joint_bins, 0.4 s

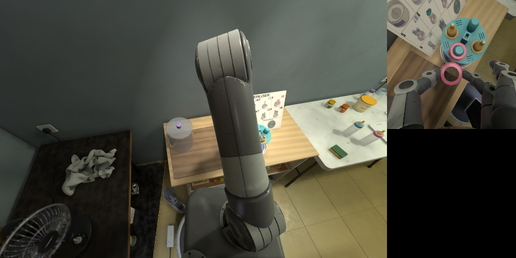R joints -27 38 -36 131 17 1 122, 523 -137 260, 26 -36 -90, -76 -65 4, 46, tips 0 -36 176, 30 95 176, 0 33 177, -30 96 176. Torso joints 955. Camera 11 158 1034, 57 1 -82, 1 -100 0

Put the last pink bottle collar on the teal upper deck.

152 141 112 89 114 176 136 52 128 128 128 128 128 128 128 128 128 128 128 128 128
